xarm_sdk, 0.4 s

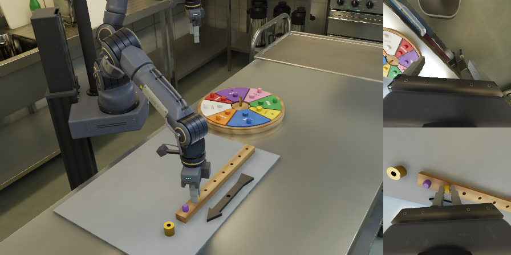R 263 -711 892, 0 0 -100, 37 93 0, 17. L 413 113 1078, 0 0 -100, 0 100 0, 110. Base. Camera 147 -1597 1666, 11 85 -52, 98 -17 -6
right.set_servo_cartesian([262.8, -710.9, 891.9, 179.9, -0.1, 158.6])
right.set_gripper_position(129)
left.set_servo_cartesian([413.1, 112.8, 1078.2, 179.9, -0.1, -180.0])
left.set_gripper_position(850)
base.move(0.0, 0.0, 0.0)

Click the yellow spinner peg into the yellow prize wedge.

right.set_servo_cartesian([272.4, -700.3, 947.4, 179.9, -0.1, 158.6])
right.set_gripper_position(0)
left.set_servo_cartesian([413.2, 112.8, 1078.1, 179.9, 0.0, -180.0])
